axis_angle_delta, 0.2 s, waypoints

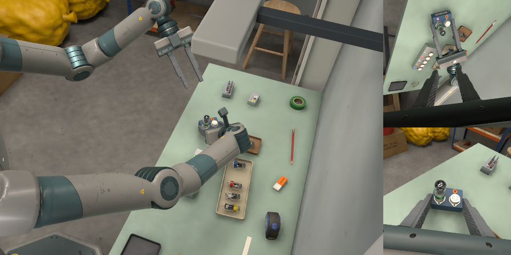R 773 98 865, 9 77 -63, 99 -13 -1, 69. L 710 140 1077, 17 -73 -67, 96 -4 28, 40. Camera 275 -699 1942, 30 58 -76, 91 -42 4

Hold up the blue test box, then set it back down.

right position: 0.0 0.1 -0.4; rotation: -0.68 -0.54 -0.49 0.5; gripper: 5.9
left position: 0.0 0.0 0.0; rotation: 0.93 0.34 0.14 0.9
